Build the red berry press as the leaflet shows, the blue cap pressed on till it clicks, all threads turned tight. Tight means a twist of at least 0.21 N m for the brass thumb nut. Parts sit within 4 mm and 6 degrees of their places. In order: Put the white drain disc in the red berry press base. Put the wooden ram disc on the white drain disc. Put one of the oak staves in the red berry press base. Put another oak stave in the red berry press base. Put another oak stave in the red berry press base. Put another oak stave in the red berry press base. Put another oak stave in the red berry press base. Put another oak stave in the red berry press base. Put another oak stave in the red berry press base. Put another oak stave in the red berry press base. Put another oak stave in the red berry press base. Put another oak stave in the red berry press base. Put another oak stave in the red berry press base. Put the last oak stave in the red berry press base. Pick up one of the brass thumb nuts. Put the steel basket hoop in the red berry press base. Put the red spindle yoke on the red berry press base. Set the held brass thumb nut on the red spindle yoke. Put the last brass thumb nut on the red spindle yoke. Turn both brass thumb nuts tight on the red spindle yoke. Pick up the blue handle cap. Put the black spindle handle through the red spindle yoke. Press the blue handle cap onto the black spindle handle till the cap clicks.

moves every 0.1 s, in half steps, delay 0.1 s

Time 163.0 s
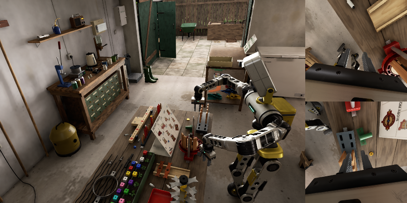C531 R587756620499600500403499526029e654693645 L572771478501600500457500590038e601680423

R553538563501512498500
R537554545500508500500
R519562526500506500500
R509560510
R500542500
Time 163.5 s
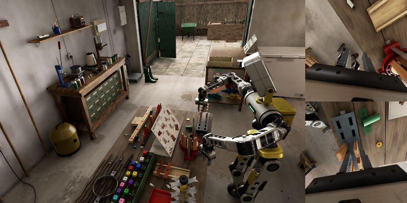C531 R596768631500600500406500533029e663692647 L572770478501600500457500590038e601680423

R500520500
R500504500
hold
hold
R500500500500500500471
R500500500
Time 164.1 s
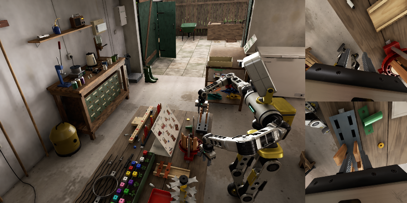C531 R596772631500600500406500533029e662693647 L572771478501600500457500590038e601680423

hold
hold
R500484500
R500454500
R497430488
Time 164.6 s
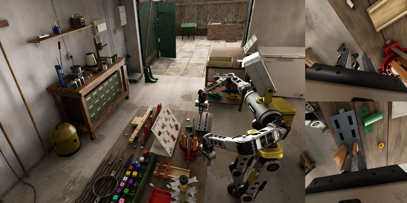C531 R596771631500600500406500533011e662693647 L572771478501600500457500590038e601680423

R490424467500504500500
R485434441500510500500
R477454418500514500500
R474470405499514497500e438504492
R473474403498514499500e431502487
